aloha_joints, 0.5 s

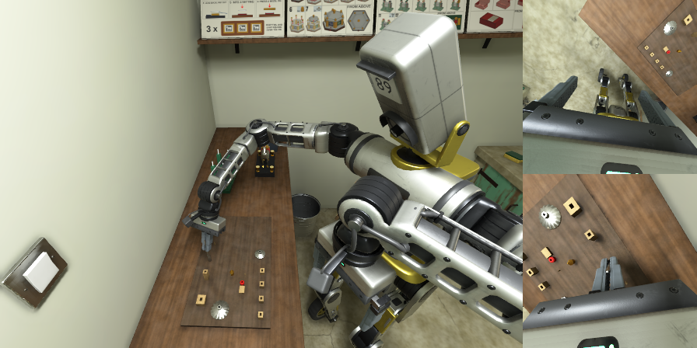R joints 81 56 -101 85 -91 52 -8, 533 -291 90, 27 21 -94, 60 -80 0, 4. L joints 119 40 -91 106 117 -100 69, 379 140 378, 0 0 -100, 0 -100 0, 110. Torso joints 476. Base. Camera 596 275 809, -36 -71 -61, -88 47 -3
[2.077, 0.692, -1.586, 1.859, 2.037, -1.749, 1.206, 1.00, 1.418, 0.970, -1.761, 1.488, -1.586, 0.902, -0.134, 0.04, 0.476, 0.000, 0.000, 0.000]

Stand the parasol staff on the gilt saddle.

[2.077, 0.692, -1.586, 1.859, 2.038, -1.749, 1.207, 1.00, 1.479, 1.009, -1.729, 1.539, -1.564, 0.981, -0.118, 0.04, 0.476, 0.000, 0.000, 0.000]
